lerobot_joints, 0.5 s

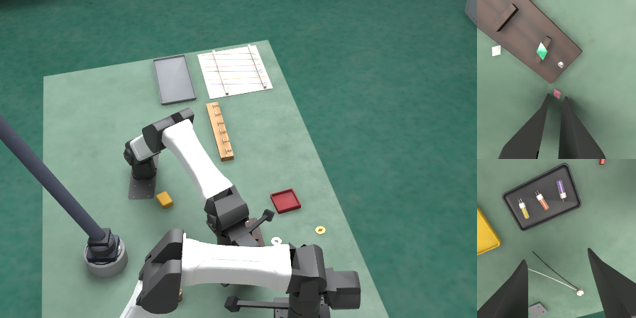R joints 1 27 73 82 91 1, 399 -296 115, -3 -1 -100, 0 100 -1, 75. L joints 57 44 68 69 89 -82, 338 -49 17, -2 -1 -100, 66 -75 -1, 18. Camera 373 -936 1262, -3 71 -70, 100 -1 -5
{"right_j1.pos": 0.8, "right_j2.pos": 26.9, "right_j3.pos": 72.9, "right_j4.pos": 82.2, "right_j5.pos": 90.7, "right_j6.pos": 0.9, "right_grip.pos": 100, "left_j1.pos": 56.6, "left_j2.pos": 43.6, "left_j3.pos": 68.0, "left_j4.pos": 68.7, "left_j5.pos": 88.7, "left_j6.pos": -82.1, "left_grip.pos": 24}

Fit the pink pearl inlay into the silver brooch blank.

{"right_j1.pos": 0.8, "right_j2.pos": 26.9, "right_j3.pos": 72.9, "right_j4.pos": 82.2, "right_j5.pos": 90.7, "right_j6.pos": 0.9, "right_grip.pos": 100, "left_j1.pos": 56.6, "left_j2.pos": 43.6, "left_j3.pos": 69.1, "left_j4.pos": 67.3, "left_j5.pos": 88.7, "left_j6.pos": -82.1, "left_grip.pos": 24}
